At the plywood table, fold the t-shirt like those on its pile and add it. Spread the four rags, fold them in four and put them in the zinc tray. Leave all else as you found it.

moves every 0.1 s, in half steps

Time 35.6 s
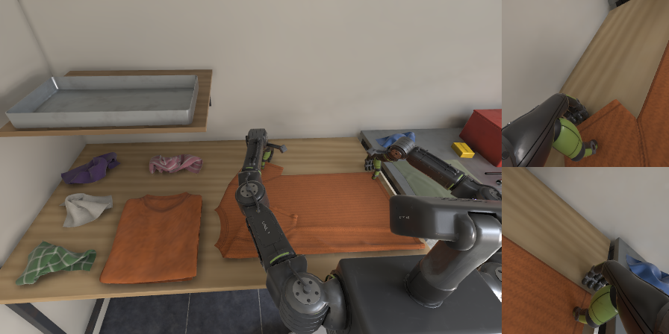C540 R636691470500600496494504600044t515517625i521576625m504576625r488577622l472579610e684652387 L523691483493600501457498410044t515483624i521424625m504424625r488423622l473421609e506649388

R500506497t500507499i500498500m500499500r500494500l500494500 L498504496t500494499i500502500m500502499r500507500l500506500
Rt501516497i500493499m500496499 Lt501485498i500507500m500504499
R501506496t502524495i500488498m500494499 Lt502475494i500512498m501507498l500503500
Rt502523493i500485497m500493498r500498500l500498500 L498504496t502477494i500515498m501508499r500502500l500503500
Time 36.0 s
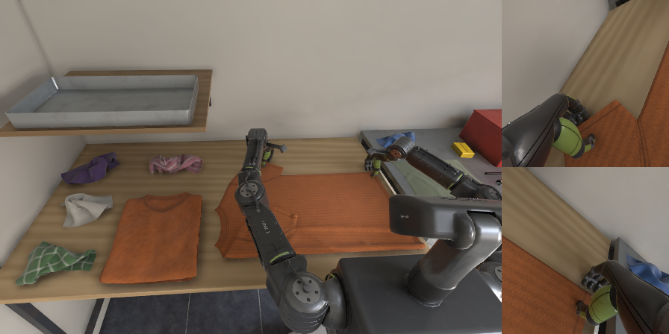C540 R636691470500600496494504600024t516532622i521571624m504572624r488571622l472573610e684652387 L523691483493600501457497410025t516468622i521429625m504428624r488429622l472427609e506649388

Rt501512496i500489498m500494499r500496500l500496500 Lt501487497m500507499r500504500l500505500
Rt498481505i500508502m500502502r500502500l500502500 Lt500500501i500504500m500504500r500506500l500506500
Rt498480507i500509503m500502503r500501500l501501500 Lt499506503i500500501r500505500l500505500
R500500497m500503503 Lt499509503i500497501m500500501r500502500l500502500
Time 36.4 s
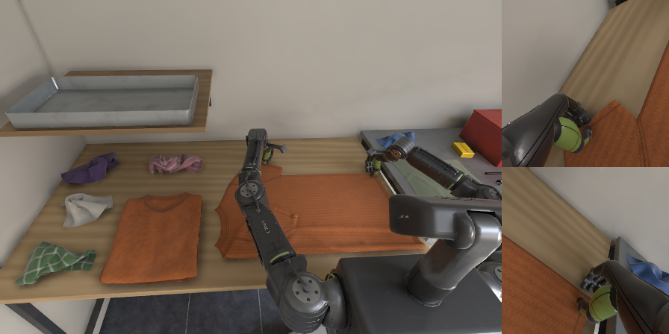C540 R636691470500600495494505600024t515529623i521566624m504568624r488571622l472573610e684652387 L523692483493600500457497410008t516459620i521438624m504435624r488435622l472433609e506649388

Rt499494501i500506502m500503502 Lt499512503i500495501m500497501r500497500l500497500
Lt499514503i500493501m500496501r500494500l500494500
Ri500505501 Li501492502m500496501
Rt500499500i500505501 Lt499507502i501492502
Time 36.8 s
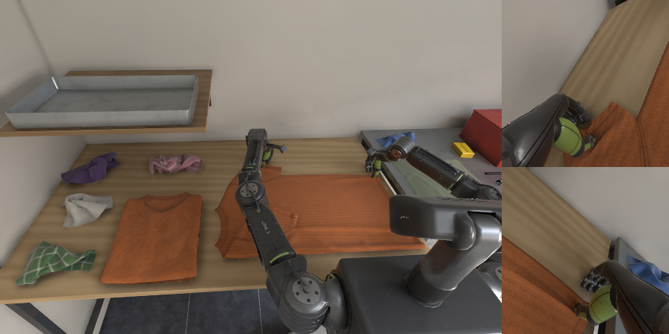C540 R636691470500600495494505600030t515523624i521568625m504569625r488571622l473572610e684652387 L523691483493600500457497410025t515473624i521435624m504431625r488430622l472429609e506649388

Rt500501500i500502501m500501501r500495500l500495500 Lt500500501i500495501r500504500l500504500
Rt500506499i500499500m500499500r500493500l500493500 Lt500494499i500499500m500501499r500506500l500506500
Rt501511498i500496499m500497499 Lt500497500i500501501m500504500r500503500l500503500
Rt501518496i500492498m500495499r500497500 Lt501495499i500500501m500501500r500503500l500502500
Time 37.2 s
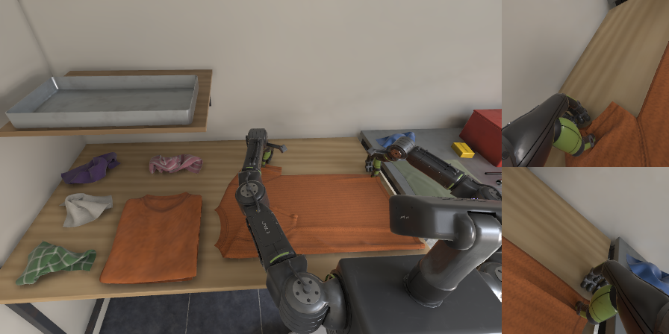C540 R636691470500600495494505600024t515529623i521567625m504568625r488564622l473566610e683652387 L523691483493600500457497410023t515472624i521435624m504432625r488435622l472433609e506649388

Rt502519494i500489497m500494498r500498500l500498500 Lt501490498i500503500m500502500l500502500
Rt501513496m500495499r500498500l500498500 Lt502484495i500506498m500503499r500503500l500503500
Rt499487504i500505502m500502501r500503500l500503500 Lt501489497i500505499
Rt498485505m500504502r499500500l500500499 Lt499507502i500500501m500503500r500499500l500499500
